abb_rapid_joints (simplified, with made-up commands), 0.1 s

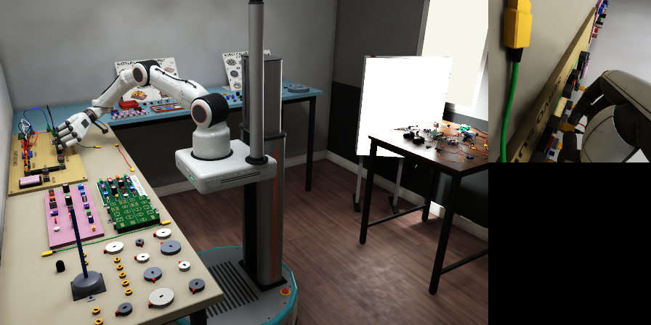R joints 63 66 58 -79 -100 12, 618 -522 899, 90 -12 -43, 12 99 -1, 0, tips 23 52 153, 26 83 156, 9 64 89, -15 62 79, -31 60 71. Torso joints 529. Base. Camera 604 1379 1516, -41 -82 -39, -89 45 -2
MoveAbsJ [62.8,65.5,58.2,-79.2,-99.8,12.3], v10, fine, tool0;
g_MoveTo 0.0;
Set_thumb [23.2,52.1,153.0];
Set_index [25.6,82.6,155.5];
Set_middle [9.4,63.7,88.6];
Set_ring [-14.8,61.6,78.7];
Set_little [-31.5,59.8,71.4];
Set_torso [528.6];
Set_base [0.0,0.0,0.0];

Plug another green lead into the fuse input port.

MoveAbsJ [62.7,66.3,57.5,-79.1,-99.6,12.3], v40, fine, tool0;
g_MoveTo 0.3;
Set_thumb [27.1,67.4,146.4];
Set_index [28.7,67.4,147.6];
Set_middle [9.4,63.7,88.7];
Set_ring [-15.0,61.7,78.8];
Set_little [-31.0,59.7,71.5];
Set_base [0.0,-0.2,0.0];
